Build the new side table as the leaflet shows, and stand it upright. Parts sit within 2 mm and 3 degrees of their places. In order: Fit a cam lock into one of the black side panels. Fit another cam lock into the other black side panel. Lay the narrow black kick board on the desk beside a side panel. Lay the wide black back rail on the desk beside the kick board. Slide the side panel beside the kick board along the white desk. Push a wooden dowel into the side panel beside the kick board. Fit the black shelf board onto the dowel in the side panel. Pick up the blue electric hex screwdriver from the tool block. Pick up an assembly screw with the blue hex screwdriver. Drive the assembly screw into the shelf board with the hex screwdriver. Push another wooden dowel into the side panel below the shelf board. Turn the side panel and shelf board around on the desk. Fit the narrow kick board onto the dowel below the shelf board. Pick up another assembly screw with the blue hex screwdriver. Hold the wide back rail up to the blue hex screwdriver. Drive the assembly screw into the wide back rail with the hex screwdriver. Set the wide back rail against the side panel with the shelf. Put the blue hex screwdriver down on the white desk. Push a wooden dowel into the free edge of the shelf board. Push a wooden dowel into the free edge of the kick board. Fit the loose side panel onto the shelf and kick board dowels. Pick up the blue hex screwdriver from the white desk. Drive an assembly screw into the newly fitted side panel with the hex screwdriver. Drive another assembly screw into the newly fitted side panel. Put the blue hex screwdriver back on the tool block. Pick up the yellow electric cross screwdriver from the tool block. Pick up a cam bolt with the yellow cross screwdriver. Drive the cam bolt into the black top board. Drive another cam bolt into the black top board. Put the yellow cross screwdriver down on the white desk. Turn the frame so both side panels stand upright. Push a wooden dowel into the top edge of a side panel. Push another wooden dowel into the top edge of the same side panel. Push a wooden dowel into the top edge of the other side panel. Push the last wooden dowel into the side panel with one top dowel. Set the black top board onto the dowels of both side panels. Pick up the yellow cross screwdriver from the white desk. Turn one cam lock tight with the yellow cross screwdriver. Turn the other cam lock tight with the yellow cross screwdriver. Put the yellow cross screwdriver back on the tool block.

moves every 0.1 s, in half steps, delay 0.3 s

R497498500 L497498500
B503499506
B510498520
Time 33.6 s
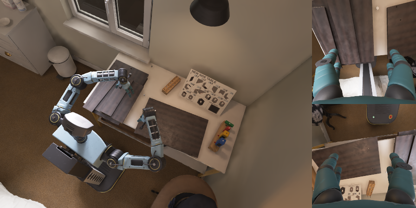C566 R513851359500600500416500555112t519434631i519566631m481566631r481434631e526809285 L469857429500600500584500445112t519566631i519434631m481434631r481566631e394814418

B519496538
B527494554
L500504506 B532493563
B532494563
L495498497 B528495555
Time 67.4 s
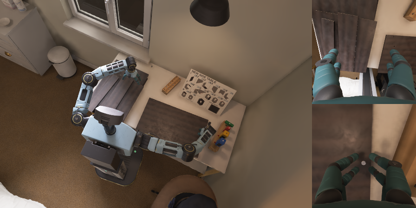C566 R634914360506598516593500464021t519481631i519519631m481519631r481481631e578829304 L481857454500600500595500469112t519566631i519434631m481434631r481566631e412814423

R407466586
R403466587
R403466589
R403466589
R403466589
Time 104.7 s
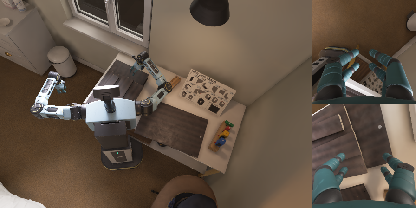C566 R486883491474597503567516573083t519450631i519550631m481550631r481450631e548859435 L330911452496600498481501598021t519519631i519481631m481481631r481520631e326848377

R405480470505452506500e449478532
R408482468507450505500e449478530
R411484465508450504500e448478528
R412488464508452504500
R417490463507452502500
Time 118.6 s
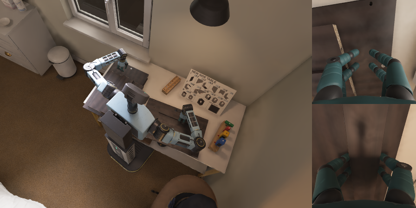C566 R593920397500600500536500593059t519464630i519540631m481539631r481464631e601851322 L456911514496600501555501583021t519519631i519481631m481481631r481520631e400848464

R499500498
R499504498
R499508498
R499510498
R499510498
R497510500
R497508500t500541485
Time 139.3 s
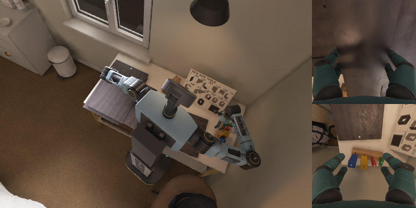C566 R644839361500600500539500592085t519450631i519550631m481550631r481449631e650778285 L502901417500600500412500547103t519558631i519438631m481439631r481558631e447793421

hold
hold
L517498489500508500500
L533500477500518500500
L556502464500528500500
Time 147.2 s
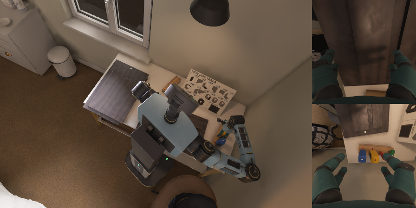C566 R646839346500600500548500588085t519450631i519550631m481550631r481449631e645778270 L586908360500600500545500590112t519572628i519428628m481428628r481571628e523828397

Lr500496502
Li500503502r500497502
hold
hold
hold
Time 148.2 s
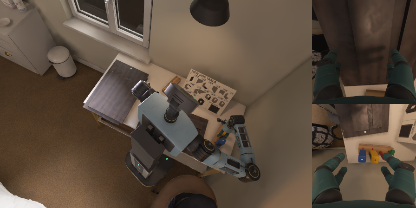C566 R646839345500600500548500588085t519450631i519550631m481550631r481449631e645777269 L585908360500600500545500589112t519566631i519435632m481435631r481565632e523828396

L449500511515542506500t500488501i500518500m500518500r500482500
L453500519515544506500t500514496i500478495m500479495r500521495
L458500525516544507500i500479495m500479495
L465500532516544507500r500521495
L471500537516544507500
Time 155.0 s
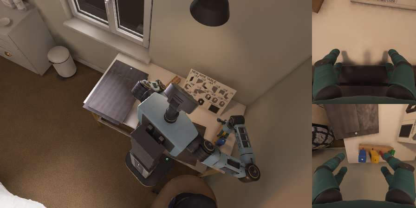C566 R646839345500600500548500588085t519450631i519550631m481550631r481449631e645777269 L583919408517588544593500464109t519563631i519437631m481437631r481564631e527818415

L493494511500498500500t500488500i500512500m500512500r500488500
L486488530500494500500r500488500
L474480556497488500500t500489500i500511500m500511500r500489500
L465472579497482500500t500489500i500510500m500511500r500489500
L454466598496478501500t500488500i500511500m500511500r500489500
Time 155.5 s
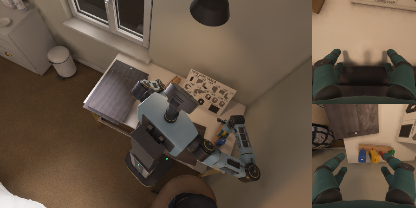C566 R646839345500600500548500588085t519450631i519550631m481550631r481449631e645777269 L583918409517588544593500464097t519556632i519443632m481443632r481557632e527818416

L452462611496474501500t500489500i500511500m500511500r500489500
L449460616496474501500t500489500i500510500m500511500r500489500
L450458618496472501500t500488500i500511500m500511500r500489500
L448456619496472501500t500488500i500511500m500512500r500488500
L447456617496472501500t500488500i500512500m500512500r500488500
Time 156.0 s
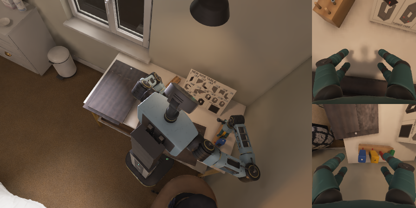C566 R646839346500600500548500588085t519450631i519550631m481550631r481449631e645777269 L575912427511590543597499477063t519538631i519459632m481459631r481541631e519812426

L449458613497474500500t500487500i500513500m500512500r500488500
L454462604497476500500t500494499i500513499m500513499r500487499
L463476586498482501500t500494499i500507499m500506499r500494499
L473498564498486501500t500497500i500506500m500506500r500494500
L483520543t500496499i500507498m500507498r500493498
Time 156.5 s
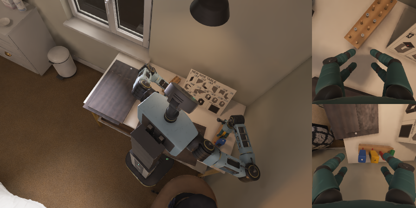C566 R646839346500600500548500588085t519450631i519550631m481550631r481449631e645777269 L565904451502591542600499496027t519519631i519476632m481476632r481524632e508803437

L492536528t500484493i500525489m500525489r500475489
L494534515t500495498i500509497m500508497r500492497
L498522507t500505502i500495502m500495502r500505502
Lm500491504r500509504
L499502498
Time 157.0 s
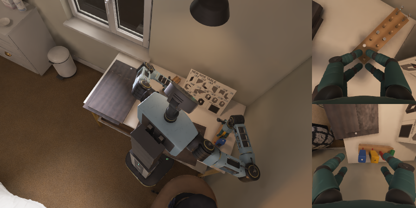C566 R646839346500600500548500588085t519450631i519550631m481550631r481449631e645777269 L560906462498591540600500504000t519507627i519494627m481494627r481506627e506801438

hold
hold
hold
hold
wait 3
L497500500
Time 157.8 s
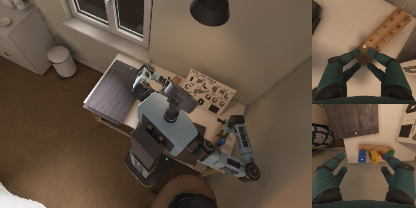C566 R646839346500600500548500588085t519450631i519550631m481550631r481449631e645777269 L560908463498591541600500504015t519516631i519485631m481485631r481515631e507803437

L498504504
L500508506
L499510508
L498510507
L498512507
L500512506
L498512504
L498510501
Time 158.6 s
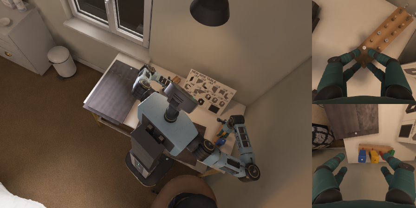C566 R646839346500600500548500588085t519450631i519550631m481550631r481449631e645777269 L560909464498591541600500504015t519516631i519485631m481485631r481515631e508804436

L497510500
L499508498
L499508498
L499508498
L499510498
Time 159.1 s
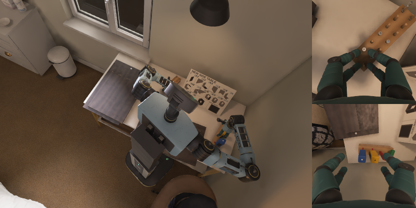C566 R646839346500600500548500588085t519450631i519550631m481550631r481449631e645777269 L560912465498591541600500504015t519516631i519485631m481485631r481515631e509805435

L499498498
Lm500499501r500501501
L497498500
Lr500501501
hold
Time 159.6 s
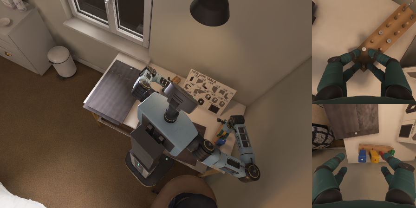C566 R646839345500600500548500588085t519450631i519550631m481550631r481449631e645777269 L560913465498591541600500504015t519516631i519485631m481485630r481515630e510806434

hold
Lt500496500i500504500m500505500r500495500
hold
Lt500495501m500506500r500494500
Lt500496501i500504501m500505500r500494500
Lt500495500i500504501m500505500r500494500
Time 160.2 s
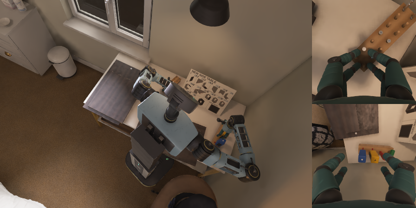C566 R646839346500600500548500588085t519450631i519550631m481550631r481449631e645777269 L560913465498591541600500504013t519515631i519485631m481485631r481515631e510806435

Lt500494499i500504500m500500499r500499499
Li500506500m500500499
Lt500497499i500504498m500507497r500492497
Lt500494497i500510495m500514495r500485495
L499496498t500498499i500504498m500508498r500492498
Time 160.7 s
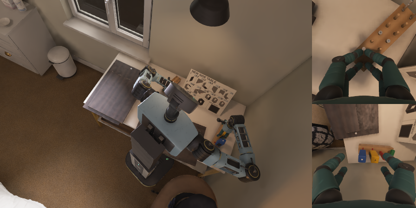C566 R646839346500600500548500588085t519450631i519550631m481550631r481449631e645777269 L560912465499591541600500504000t519507631i519491631m481489632r481511632e510806435

L497490500i500503498
L497484500
L497476500t500498499
L499470498
L499466498
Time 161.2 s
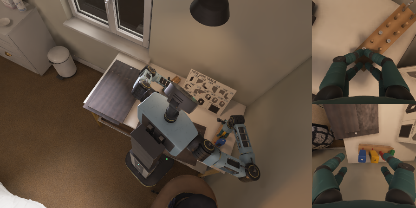C566 R646839346500600500548500588085t519450631i519550631m481550631r481449631e645777269 L560912465498591541600500504000t519506631i519493631m481490632r481510632e510805435

L500464500
L498464501
L497474500
hold
L499494498
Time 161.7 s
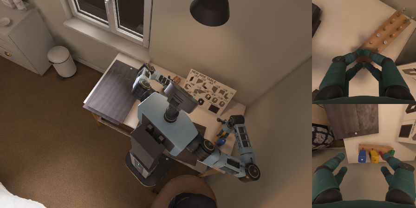C566 R646839346500600500548500588085t519450631i519550631m481550631r481449631e645777269 L560906465499591541600500504000t519506631i519493631m481490632r481510632e507802438

hold
hold
hold
L483500480
L465500459
L443502433
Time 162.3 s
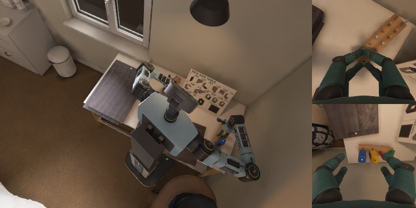C566 R646839346500600500548500588085t519450631i519550631m481550631r481449631e645777269 L560903465498591541600500504000t519506631i519493631m481490632r481510632e505800439

L431502414
L419502401498498501500
L414502392
L412502386
L412502386
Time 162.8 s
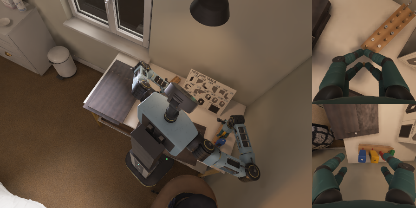C566 R646839346500600500548500588085t519450631i519550631m481550631r481449631e645777269 L552903454499591541600500504000t519506631i519493631m481490632r481510632e499800439

L414504385
L415504383500498500500
L418504381
L425504380
L439506381500498500500
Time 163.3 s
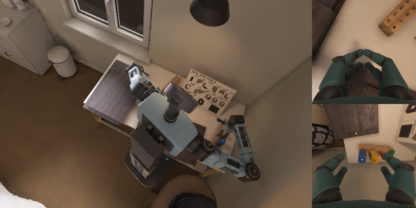C566 R646839346500600500548500588085t519450631i519550631m481550631r481449631e645777269 L534904432498591541600500505000t519506631i519493631m481490632r481510632e488801437

L459508388
L487514419t500499499
L514522457500498500500
L519534492
L515540508t500498499
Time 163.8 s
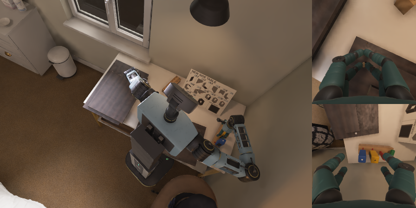C566 R646839346500600500548500588085t519450631i519550631m481550631r481449631e645778269 L522905408498591541600500506000t519506631i519493631m481490632r481510632e484807432

L503530510
L500516506
hold
hold
hold
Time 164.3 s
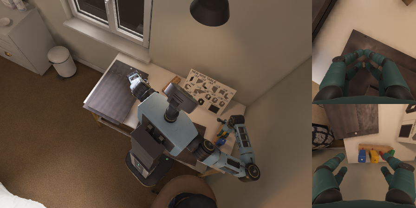C566 R646839346500600500548500588085t519450631i519550631m481550631r481449631e645778269 L524911406497591541600500507000t519506630i519493630m481490632r481510632e488812428

hold
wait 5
L497508503
L498514507
L498520510
L498518510
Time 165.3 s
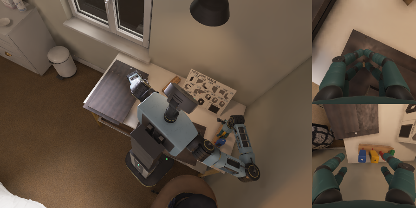C566 R646839346500600500548500588085t519450631i519550631m481550631r481449631e645778269 L524912406497591541600500507000t519506630i519493630m481490632r481510632e488812428

L497516505
L498512501
L497510500
L500508500
L499506498
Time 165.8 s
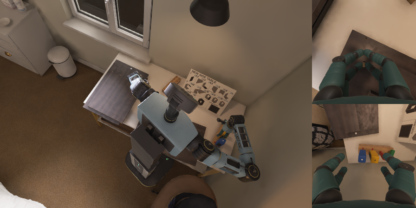C566 R646839346500600500548500588085t519450631i519550631m481550631r481449631e645778269 L524915408497591541600500507000t519506630i519493630m481490632r481510632e488813428

L499506498
hold
L497506500
Lr500492497
L499506498
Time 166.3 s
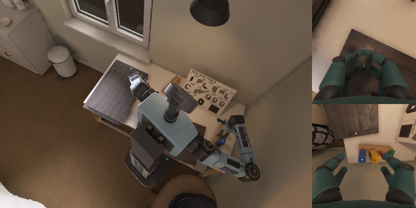C566 R646839346500600500548500588085t519450631i519550631m481550631r481449631e645778269 L524917408497591541600500507000t519506630i519493630m481490632r481510632e489814427

L499506498
L497506500
L497506500
hold
L497504500
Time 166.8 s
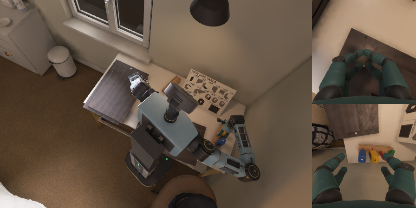C566 R646839346500600500548500588085t519450631i519550631m481550631r481449631e645778269 L524918408497591541600500507000t519506630i519493630m481490632r481510632e489814427

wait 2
Lt500499500i500503499m500506497r500493497
Lt500503500i500499500m500502498r500498498
Lt500506501i500495501m500497499r500502499
Lt500507501i500493501m500496500r500504500
Lm500496500r500503499
Lt500503500i500497500r500503499
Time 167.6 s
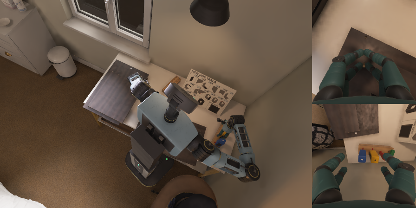C566 R646839346500600500548500588085t519450631i519550631m481550631r481449631e645778269 L524918408497591540600500507000t519507631i519493630m481490631r481510632e489815426

Lm500499500r500501500
hold
L499498498
L499494498
L499484498
L498468501
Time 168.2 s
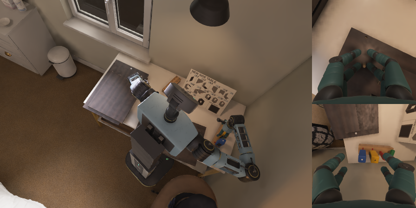C566 R646839346500600500548500588085t519450631i519550631m481550631r481449631e645778269 L524919408497591541600500507012t519514631i519486631m481486631r481514631e490815426

L496464501
L488474502
L482488500
L479498500
L480502498
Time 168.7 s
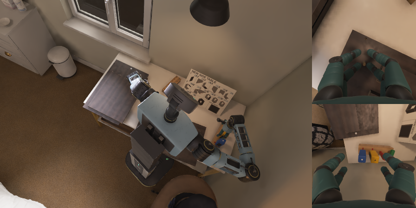C566 R646839346500600500548500588085t519450631i519550631m481550631r481449631e645778269 L524914408497591540600500507012t519514631i519486631m481486631r481514631e488813428

hold
L493502498
hold
hold
hold
